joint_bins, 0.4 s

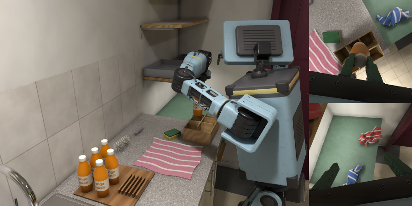R joints 19 121 11 109 87 -85 77, 407 -550 1284, 35 -50 -79, -82 -58 0, 110. L joints 122 -4 -81 81 -81 94 -126, 409 -118 1199, 15 -9 -99, -54 -84 0, 29. Torso joints 491. Base. Camera -213 1161 1659, 56 -75 -36, -81 -59 -2

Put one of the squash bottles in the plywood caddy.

128 128 128 128 128 128 128 255 128 97 125 87 124 125 116 0 128 128 128 128
